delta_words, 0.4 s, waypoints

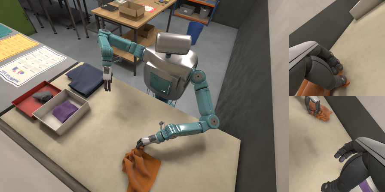R -189 711 634, 0 100 -4, -3 -4 -100, 67, tips 15 6 124, 22 88 125, 4 88 126. L 41 862 274, -39 91 -14, 86 41 30, 14, tips 15 -32 124, 21 -60 125, 4 -60 125. Base. Camera 1684, 6 79 61, 100 -7 0

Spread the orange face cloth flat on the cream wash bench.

R right 0 open 1t500500500i500499500m500500500 L left 23 down 6 away 43 tipaway 2 cw 1 tipright 3 close 14t501484496i499509497m500505499 B500500500
